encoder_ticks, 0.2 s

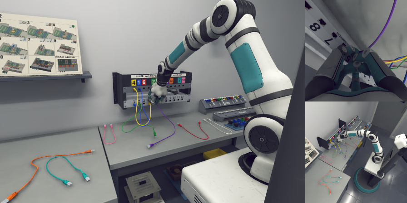R joints -2 25 96 -1 31 -89, 731 25 1027, 47 0 -88, -4 100 -2, 7, tips 0 -4 142, -15 5 114, 4 11 139, -12 14 144, 20 7 89. Torso joints 654. Base. Camera -142 447 1308, 87 -40 -27, -41 -91 2
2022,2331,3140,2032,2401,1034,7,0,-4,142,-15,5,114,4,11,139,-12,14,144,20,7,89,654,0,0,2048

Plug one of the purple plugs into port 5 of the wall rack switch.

2023,2330,3142,2032,2403,1033,16,0,-14,145,-19,6,107,13,18,143,-4,12,144,20,7,93,654,0,0,2048
